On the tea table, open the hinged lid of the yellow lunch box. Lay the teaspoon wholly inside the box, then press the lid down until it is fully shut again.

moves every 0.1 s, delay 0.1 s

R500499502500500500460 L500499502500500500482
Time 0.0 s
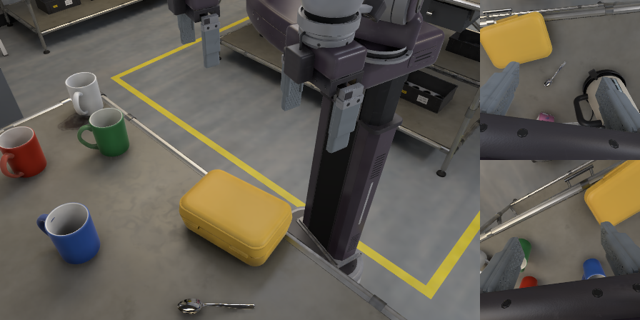C543 R481599421500600501549500413094e502497469 L525591355500600501550501413094e553491402

R501502501498497501460 L500506504499501501500
R502506499496492502460 L501518508498503501500
R502510498495488503462 L501529512497504502500
R502512498494485503500 L500536514496505503500
R502513497493484504500 L500539515495506503500
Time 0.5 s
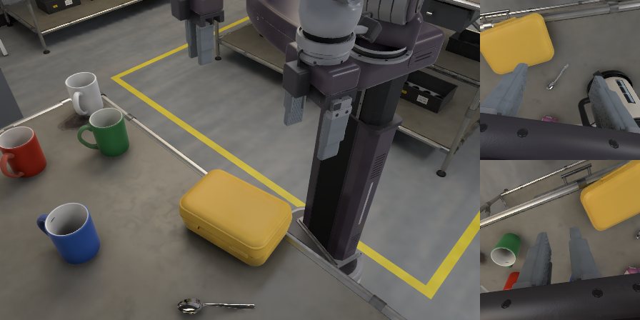C543 R481604420497600494563497423024e503497469 L525603359497600497545499411076e551492399

R502513497493484505500 L501539516495506503500
R503513497494484505500 L501539517496506503500
R503512497494484505500e500502497 L500539516496506503500e486520486
R502512497494484505500e500501497 L500537515496507503500e491526493
R502512498494486506500 L500534514496506503500
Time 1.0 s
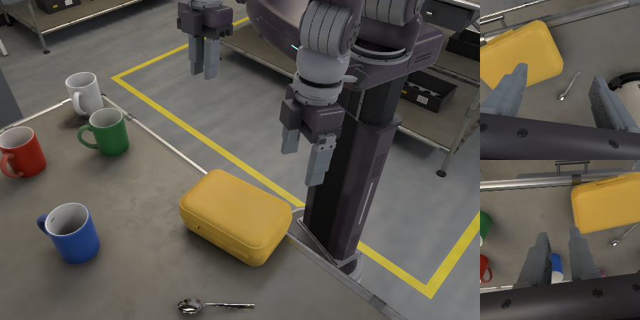C543 R482611417492598480584496446024e503498467 L525625366491599490535493406076e544502391

R502510499495488505500 L501530512496505502500
R502507499496491504500 L501522510497504502500
R502505500497493503500 L501516509498503502500
R502504500498494503500 L501514508499502502500
R501504500498495503500 L501514506499502501500
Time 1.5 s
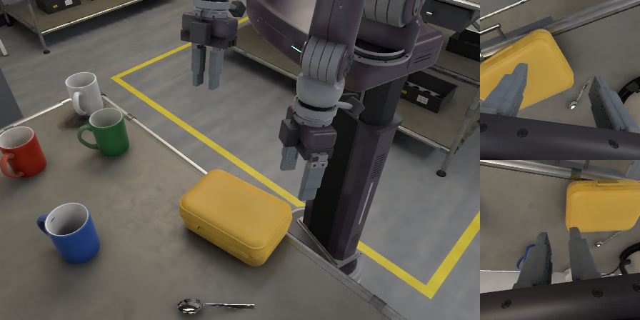C543 R483615416489595472592499461024e502500464 L525638371488598485529489405076e547516398

R501504500498495502500 L502513506498503500500e497510498
R501507498497492504500 L501518509498504501500e487510487
R501511497496488506500e499504495 L499526511498504502500e482517482
R501512497496488506500 L499527511498504503500
R502509497496489506500 L500521510498504502500e484519485
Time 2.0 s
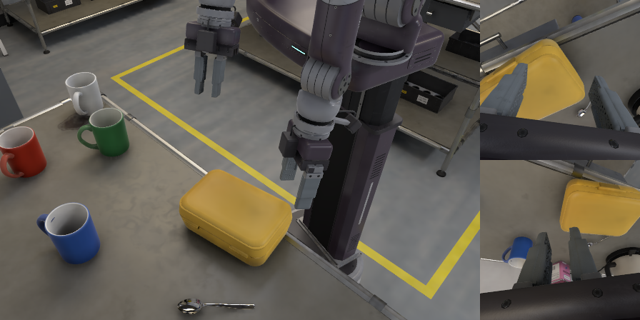C543 R483620414487593465597505477024e501503461 L525650374484597482522486404076e542524393

R502505499497492504500e499503493 L501513508498503501500e489513490
R501502501
hold
R501499502 L500499501
hold
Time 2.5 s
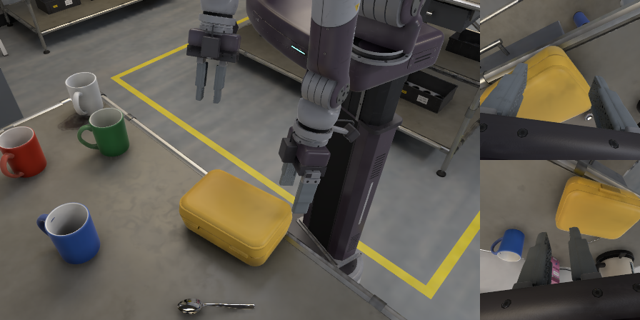C543 R484622414486591462598508484024e501504459 L526653376483597481520484403076e538528391

hold
hold
hold
R501499502 L500498502
hold
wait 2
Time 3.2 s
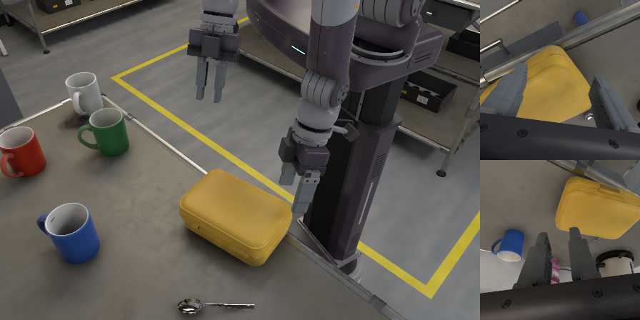C543 R484622414486591462598508484024e501504459 L525653376483597481520484403076e538527391

R500503500498496503500 L502511500
R501507499497492506500 L503523500
R502510497496489507500 L501531500
R502512496496487508500 L497533500
R501513497496487509500 L492526499500500501500
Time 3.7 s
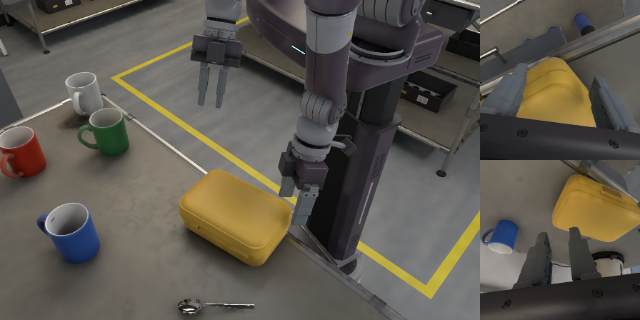C543 R485626413483588455598518498024e500508455 L525666376483597481520484403076e534540386

R501512497495487509500 L488516499
R502512498495487510500 L487507502500499502500
R502512498495488510500 L486502505500498503500
R502512497496488510500 L484500507500497504500
R502512497496488511500 L480499508501497505500
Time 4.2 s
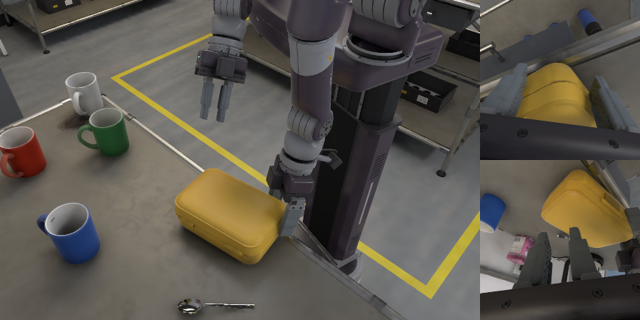C543 R485633410480580444591536519024e498518446 L518670376480596480524485404076e529545387

R502513497496489511500 L478499509501496506500
R502513497496489512500 L476500510501495507500
R502512497496490512500 L475500510501495507500
R502512497495490512500 L475499510502496507500
R502513497496490513500 L477499510502496507500
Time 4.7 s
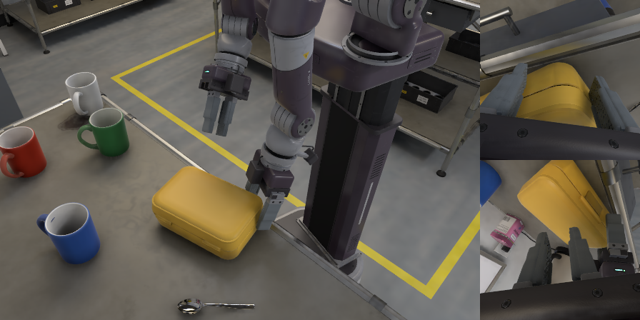C543 R486640408476571433575557533024e498531438 L505671381471593480534491406076e523547393

R502513497496491513500 L480499509502496506500
R502513496496491513500 L484499507501497505500
R502513496497492514500 L488498506501498504518
R502513497497492514500 L499494507501495504500
R503513497497492514500 L509490508502491506500e501494504
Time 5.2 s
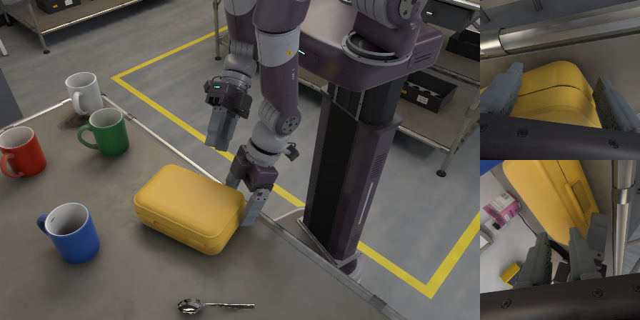C543 R487648405471560425552575540024e500547432 L498670384464591480542496409094e521547397

R503513497497493515500 L514486509502487507500e503492505
R503513497497494515500 L515484508502486507500e505491508
R502512497497495514500e505517498 L514484507502486506500e501491506
R502511498498495513500 L512486507502488506500e497493505
R501509499498497511500 L510488505501490505500e498495505
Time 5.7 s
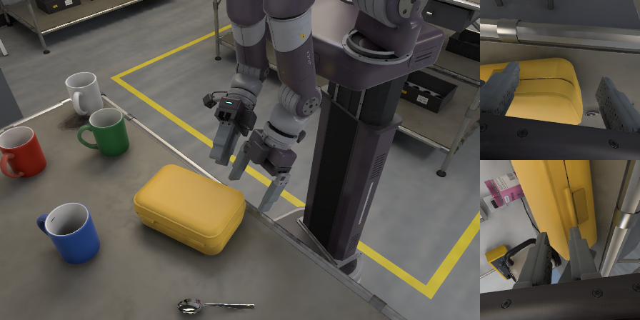C543 R488655403466548419525588541024e504562430 L505662388459587473562506422094e522543400

R501506499499498508500 L507491504500492504500
R501503500 L504495503500496502500
R501501501
R501499501500500500500
R500499501
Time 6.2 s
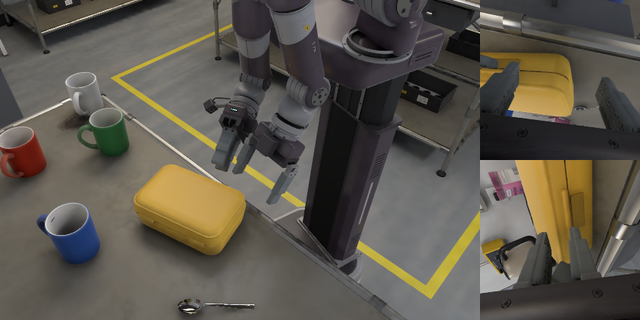C543 R488657402464545418518589541024e506566429 L507660389458586471567508427094e522541401

R500500501499500500500e499504495 L500500500
R500502499496501502500e503512494 L499502498
R500505496493502503500 L498504497499501499500
R501508494491503504500 L498505496499503499500
R501510494489504506500 L498506495499503499500
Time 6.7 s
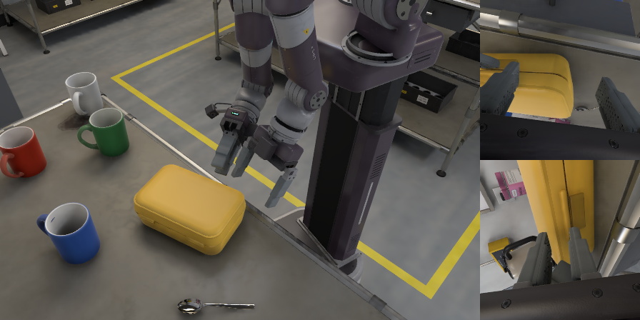C543 R488660400461536415515593533024e509574428 L506662387458586471566507425094e522543400

R500510494488504506500 L498506495499503499500
R500508494489503505500 L497505496499502499500
R499505494492502504500 L498504497499502499500
R497502494495502503500 L498503497
R496500494 L499503498499501500500
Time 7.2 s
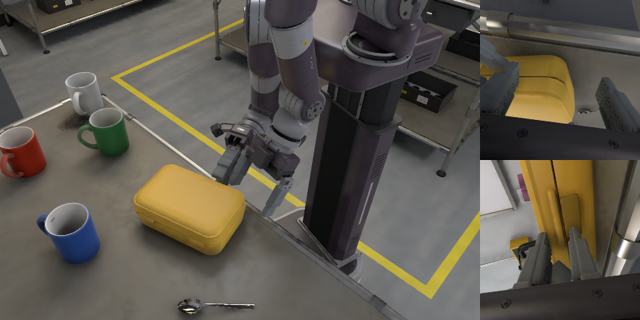C543 R487664396454518413508598516024e514587429 L505665384458586472563505422094e522546397

R497500495 L499502499499501500500
R498499497 L500500500
hold
R500499501
R501500501499500500476
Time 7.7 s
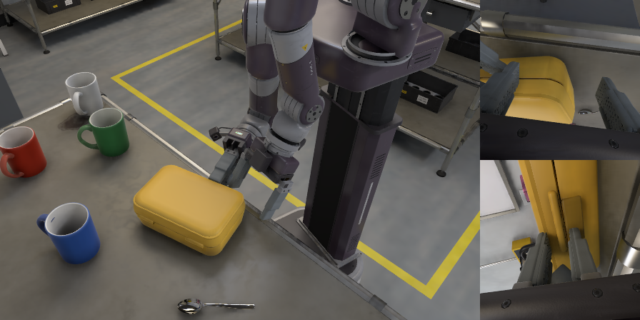C543 R486664394453517413508599515024e513587429 L505665384458586471562504422094e522547396

hold
R500499501500500500500
hold
hold
hold
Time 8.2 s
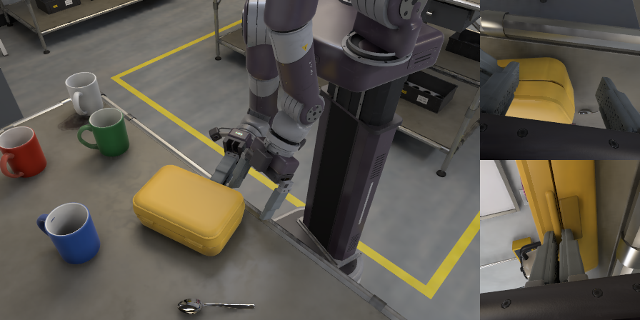C543 R486664394453517413508599515008e513587429 L505665384458586471562504422094e522547396

L496502497
L492504493
L494505494
L497503497
L498503498
L498503499
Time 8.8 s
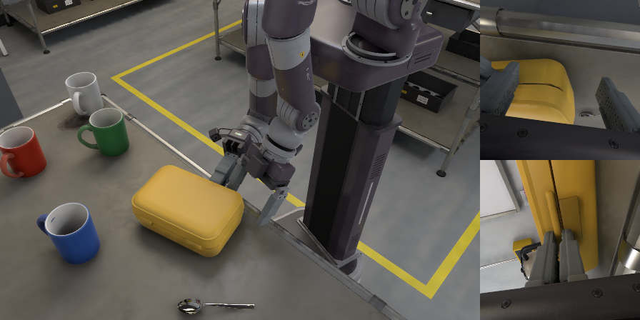C543 R486664394453516413508599515008e513587429 L503668382458586472562505421094e521549394

L499504499
L499505499
R502498503
hold
hold
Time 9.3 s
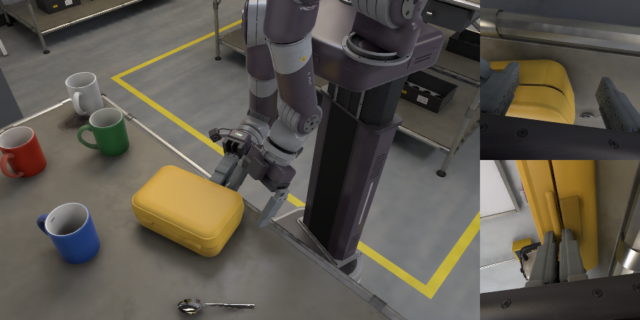C543 R486664394453517413508599515008e513588429 L503669382456586473561506421094e522550393

R502497503499499499500 L500507498
R502497503499499498500 L501509498
R501495502 L501510498
R501494501499499498500 L501511497
R501496500 L501511497
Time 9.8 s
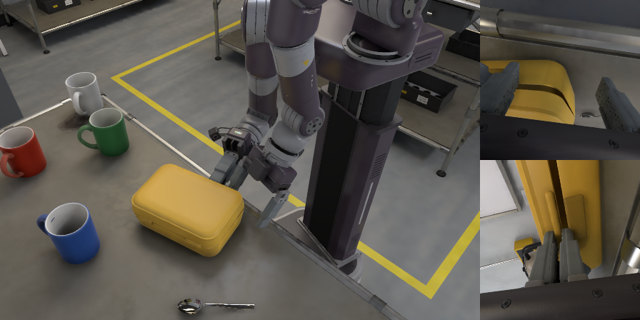C543 R486662394454516413509599514008e512586429 L503669382454584473561508421094e522551392

R500497500
R500498499
hold
hold
hold
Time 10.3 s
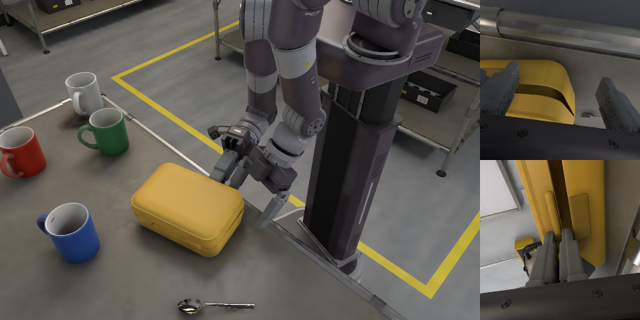C543 R486662394454517413509599514008e511585429 L503669382453584473561509421094e523552392

L501506499498500496500
R501499501500501499505 L501502501499500499500
R500497501501501499500 L502498503499500499500
R500496501502501500500 L505492503499500498500
R500496502502500500500 L514480499
R500496502502500500500 L524471491
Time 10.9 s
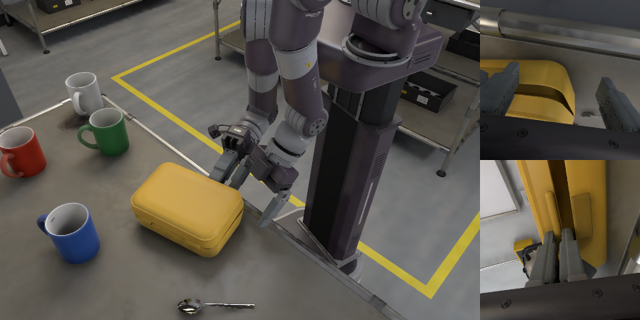C543 R485661393453519414510598516008e512583428 L504667382452584474561510421094e525548391

R500496502 L524469480499504499500
R500495501502500499500 L517473470498508499460
R499489499505500497500 L501485461498512499460
R498482497508500496500 L486498456497515499460
R496476493511500494500 L477506455497517499474
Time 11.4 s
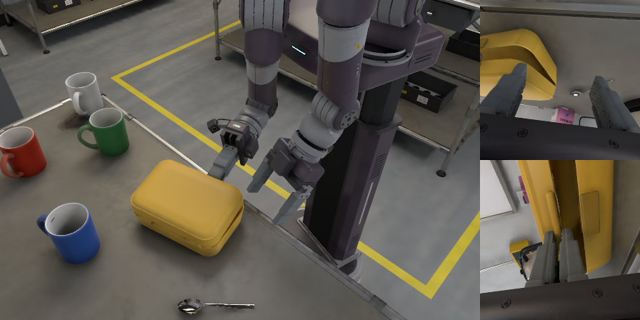C543 R485657393454527415513596523008e511572427 L510655367450584479549507413052e539537377

R493471490513500493500 L474507456497517499500
R492470487515500492500 L474508457497517499500
R491471485515500492500 L475508458497516499500
R490472483515500492500 L477507461497515499500
R489474481515500492500 L478506465497514500500
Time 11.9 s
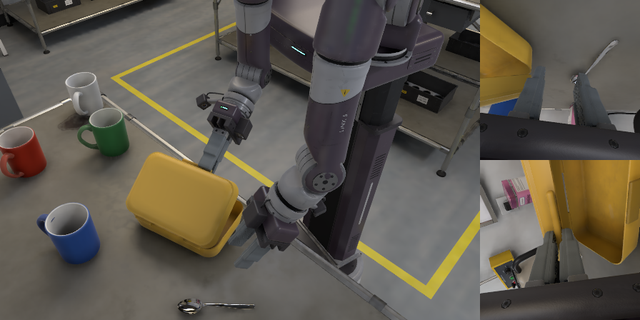C543 R481643386460554426526584547008e505540432 L496660343446584492519502402036e536545363

R488477479515500493500 L483505472498511500500
R487479479514500493500 L488503480498507500500
R489483481512500493500 L493500490499504500500
R491488485510500495500
R494492489507500496500
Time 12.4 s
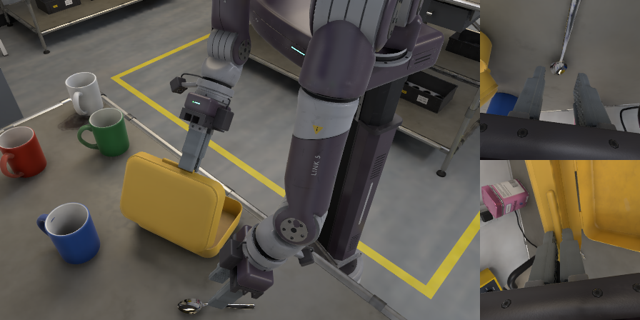C543 R475633375469576444537564567009e501526438 L489663331446584498503500400036e533549357

R496494493504500497500 L501499502
R498496497
R500497499
hold
hold
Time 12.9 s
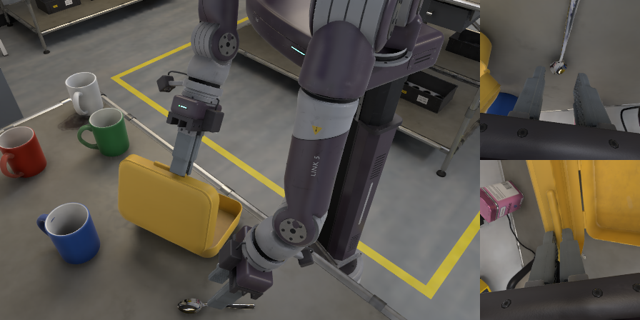C543 R473631371472581448539559571009e500525438 L489663331446584498504500400036e533549357

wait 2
L500498502
hold
L500498502
hold
L500499502
hold
L501503502
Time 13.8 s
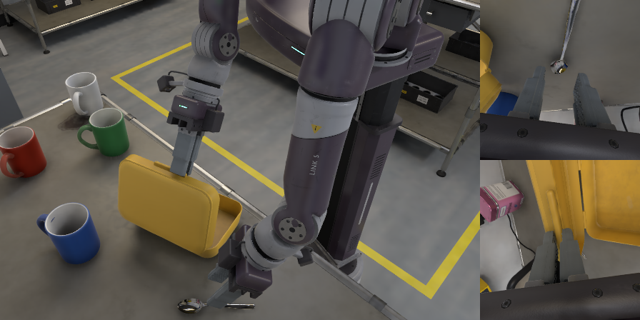C543 R473631372472581448539559571009e500525438 L489663331446584498504500400036e533549357

L501511501500499500500
L500517501500498500500
L500519501500498500500
L501518501
L501515502
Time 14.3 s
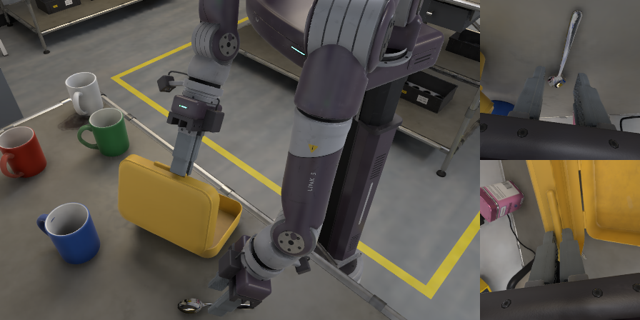C543 R473631371472581448539559571009e500525438 L489671331446584497506500400036e532557356

L501510502
L501507502
L500503501
hold
hold
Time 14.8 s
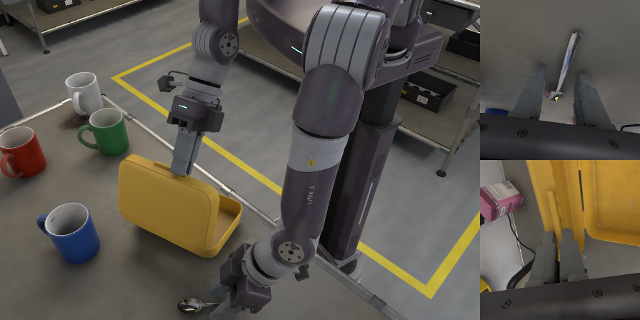C543 R473631372472581448539559571009e500525438 L489675331446584497506500400036e532561355

L500500501499499500464
hold
hold
hold
L500499500500500500500
L500493501
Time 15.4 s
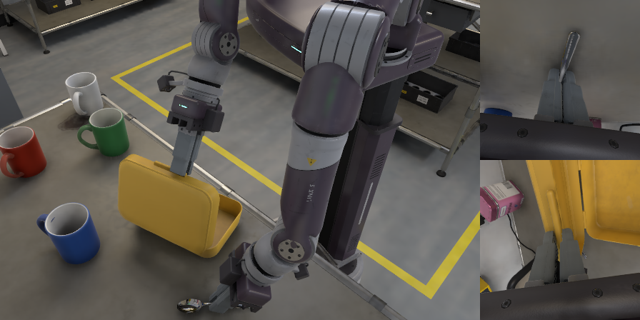C543 R473631372472581448539559571009e500526437 L489675331446584496506500400005e532561355

L500484502500501500500
L501475503500506500500
L501471504500511500500
L501474503500513500500
L501479502500512500500
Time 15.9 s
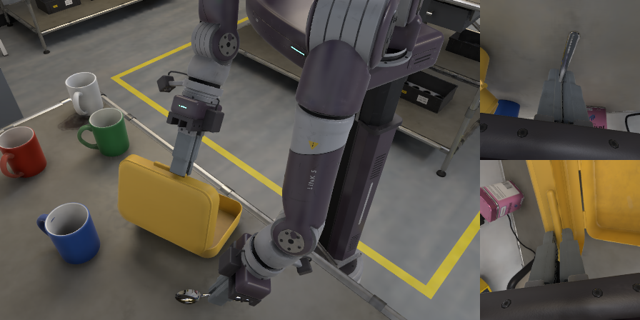C543 R473631372472581448539559571009e500525438 L489665332446584502496500400005e533551355

L501488502500508500500
hold
hold
hold
L513498508499503501500
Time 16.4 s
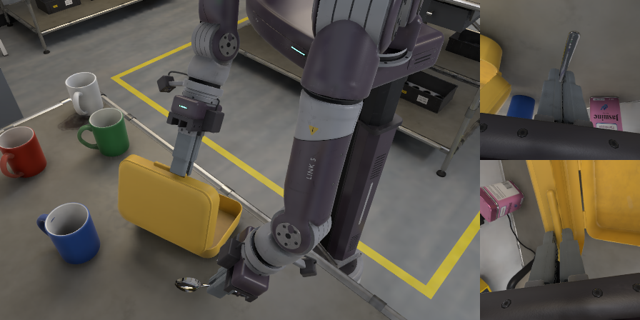C543 R473631371472581448539559571009e500525438 L489661332447584507486500401005e534549355

L527498514499506501500
L538498521498509501500
L541498529497511501500
L535498539497511501500
L526499547497511500500
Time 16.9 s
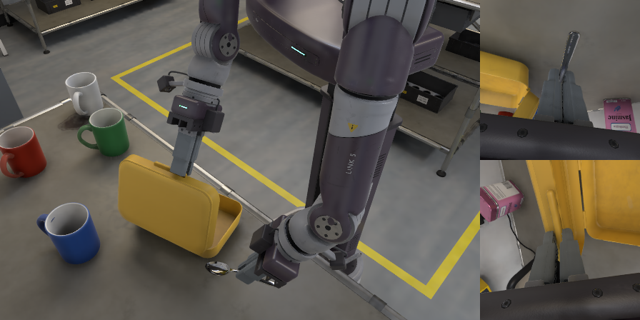C543 R473631371472581448539559571009e500525438 L505660342446583511473495404005e544544356

L515499552497511500500
L503499553498511501500
L487500549498510501500e482500522
Re501501500 L472501544498508501500e472501526
L461500536499505501500e465502526
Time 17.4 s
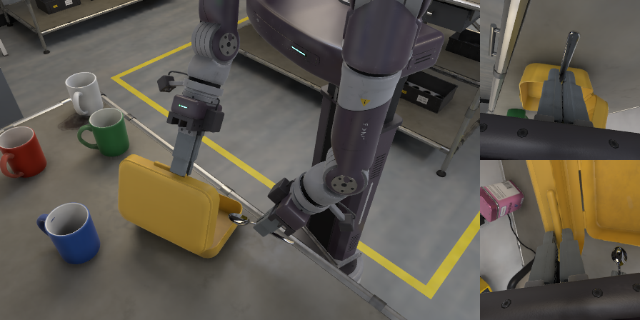C543 R473631371472581448539559571009e500526438 L507661368448584516455490411005e539543367

Re500500499 L456499530e464502526
R500499501500499500500 L454500527
L455502525
L465513518
L476523509
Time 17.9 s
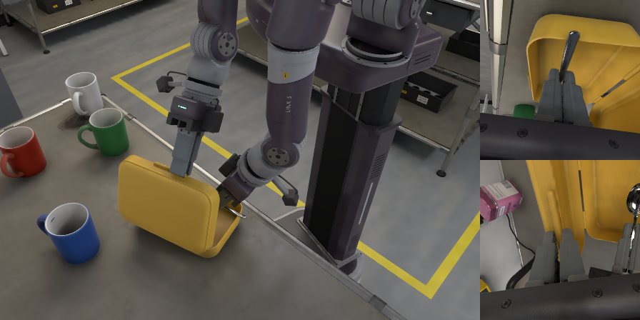C543 R473632371473581448539559571009e500526438 L484662382448584518453489413005e521546379

L486525502
L493521499
L497513500
L499506501500500500516
hold
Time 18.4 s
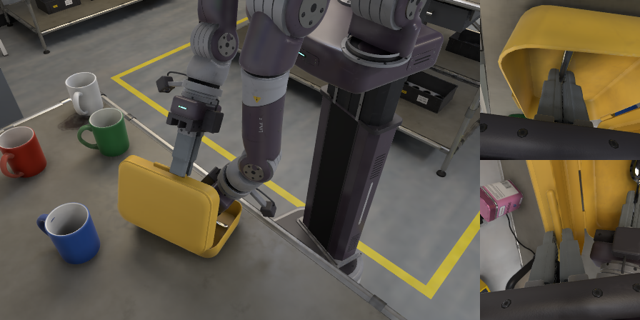C543 R473632371472581448539558571009e500526438 L478673383448583518453489413005e517556379

L500498501
R501498501
hold
hold
hold
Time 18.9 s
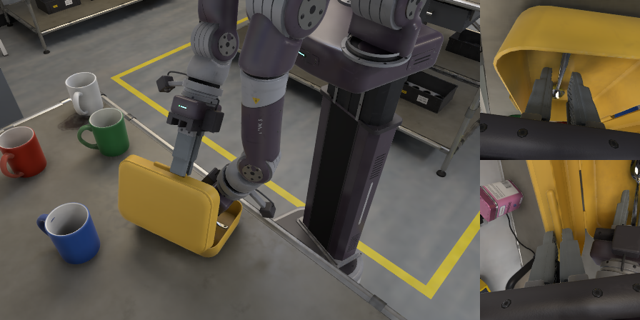C543 R473632371472581448538559571009e500526438 L478673383448584518453490413021e517556379

hold
L508485501
L516471499
L524466496
R501498503499500501500 L532467493500500500478
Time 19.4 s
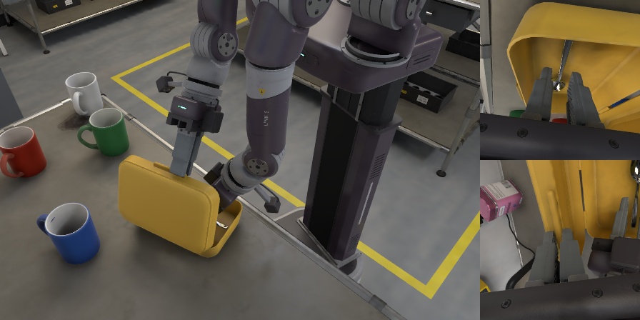C543 R473632371472581448538559571009e500526438 L482665382448584518453489413021e522546378

R504501508496501502500 L539473488
R507505514492501504500 L542479485
R511511520488500507500 L539484485
R513515524485500508500 L534486487
R513521525485500508500 L527490491
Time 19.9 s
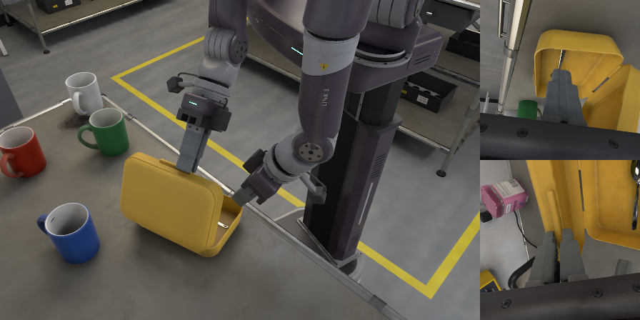C543 R477635378466570437534571561009e503530436 L502653374448583518453489412000e539535371

R512524522485500508500 L520493494
R510528520484500508500 L510496496
R508529518484500509500 L501498499
R507530516484500509500 L490499504
R506530514484500509500 L481499508
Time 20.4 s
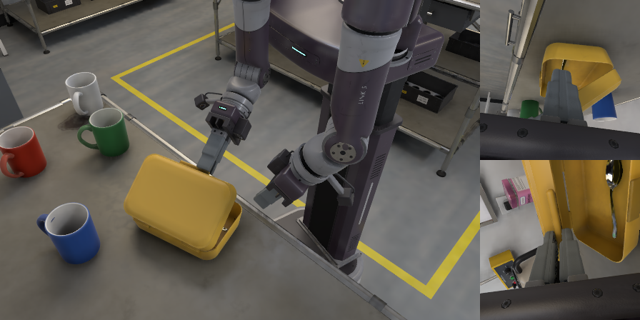C543 R483648388457543420521590538008e508558428 L509651372448583518453489412000e542533369

R505528511485500508500 L472498511
R503525508488500507500 L466498513
R502520506492500505500 L464498513
R501514504495500503500 L464498513
R500507503 L468500512
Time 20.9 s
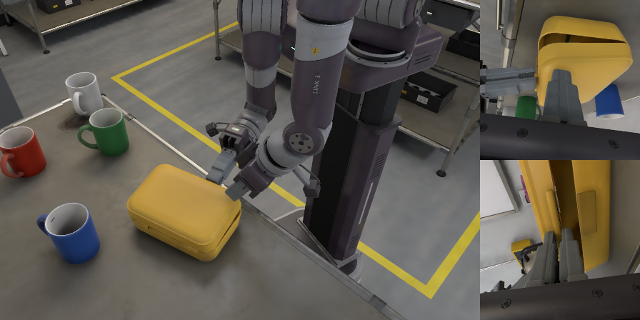C543 R485661392454518413509598516008e511584429 L492651377448584518453490413000e528533377

R500503502500501500520 L473503509
R501502502 L484509506
R501501503 L495513503
R501500502500500500500 L501512502
L502510503
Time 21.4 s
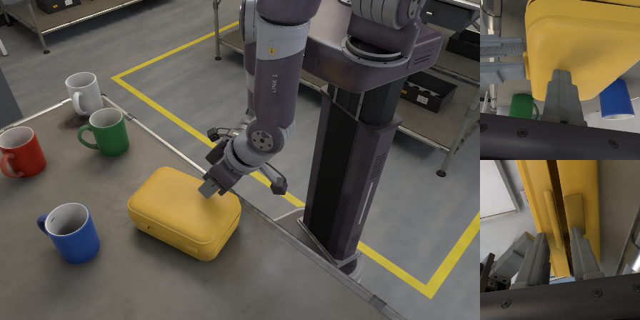C543 R485663393453517413508598515028e512586429 L482655380448584518453490413000e522539379

L502509503
L502510503
L501509503
L501510504
hold
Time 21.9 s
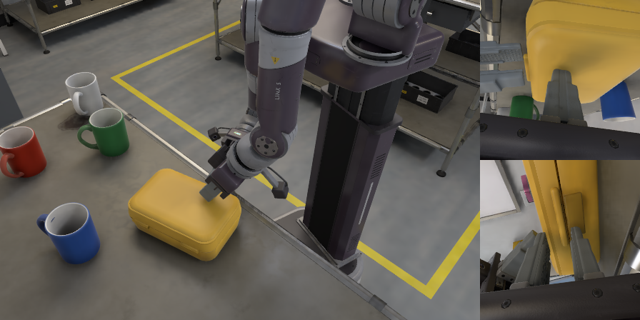C543 R485663393453517413508599515028e512586429 L483656381447583518453488413000e522540379

hold
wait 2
R498500500
hold
R498499500
hold
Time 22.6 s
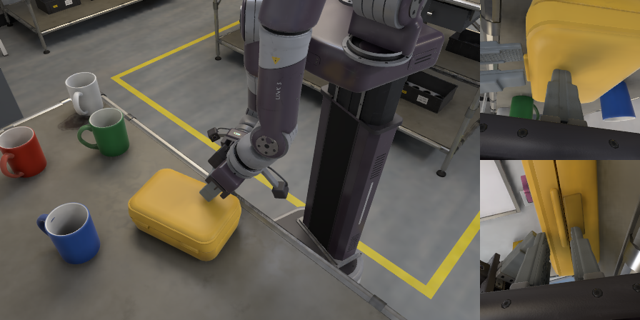C543 R485663393453517413508599515028e511586429 L483656381447583517453488413000e522540379

hold
R500499506503500498500 L501507503
R500497511506500497500 L501504503
R500493514508500496500 L504504503
R499489516510500495500 L508504502
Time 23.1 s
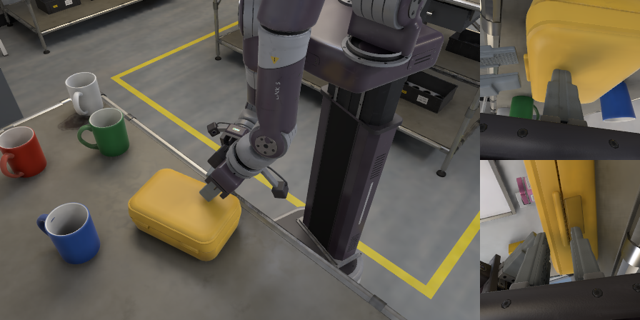C543 R485661396454526415512597523028e511580428 L483656381447583518453489413000e523540379

R498484515510500494500 L514504502
R497482513511500494522 L520504501
R497481511511500494500 L524504501
R497481511511500494500 L526504500
R497482511511500494500 L526504498
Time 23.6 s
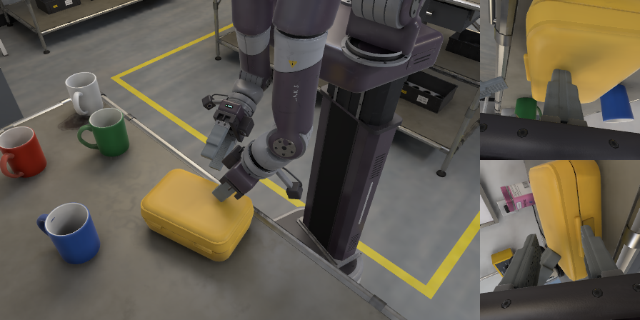C543 R483652403458547422523588542050e505559429 L492656380447583518453489413000e528539376

R497483511510500495500 L526504497
R497485510509500495500 L524504496
R498487508508500496500 L521504496
R498489506506500497500 L516504497
R499492504504500498500e496484504 L512504497
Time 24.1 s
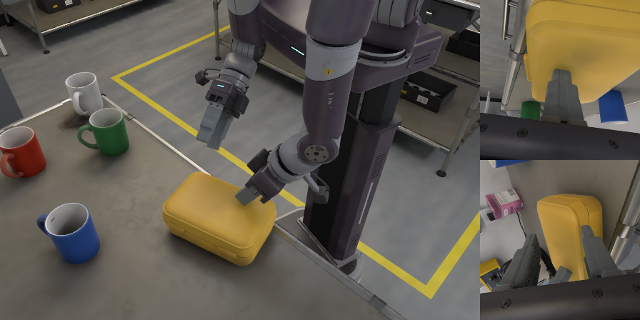C543 R482645408463562431530578555050e500541434 L502656378447583518453489413000e536539371

R499495503502500499500e497491500 L507501498e506500503
Re498498500 L504496499e504495505
L504483499
L505471497499500499540
L508469494499500500540
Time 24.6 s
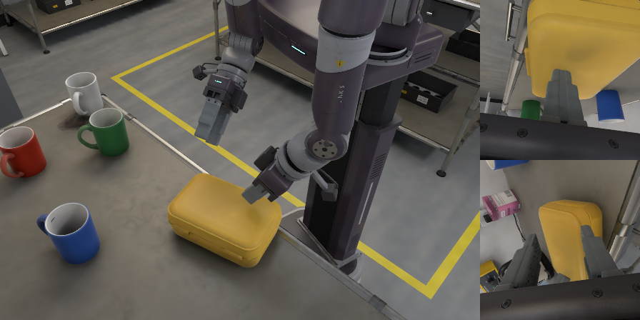C543 R481644408464564432531577556050e499539434 L504650376448584518453489413014e539532373

R501499502 L511471491500500500536
L511477490
L509483492
R500500501 L506490496
hold
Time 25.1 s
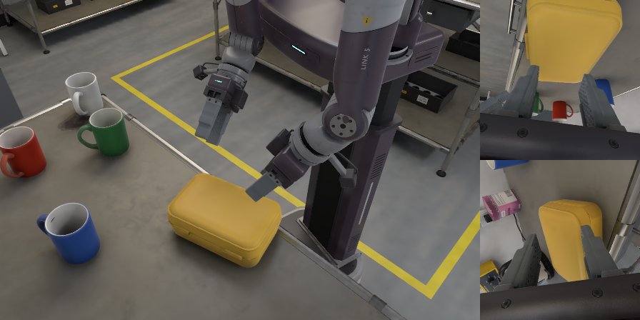C543 R482644408463564432530577556050e500539434 L509639371448584518453489412050e545522374

hold
hold
hold
hold
L500500501
R502499502 L500500501
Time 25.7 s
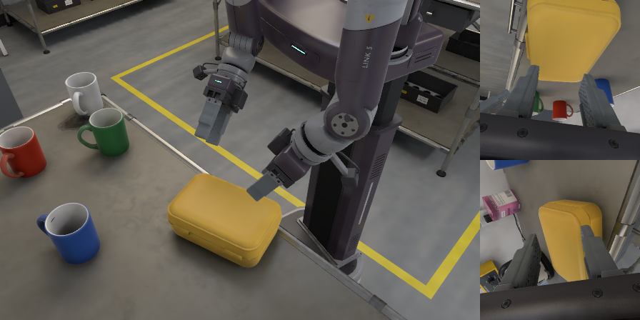C543 R482644408463564432531577556050e500539434 L509639371448584518453489412050e545522373

hold
hold
hold
hold
hold
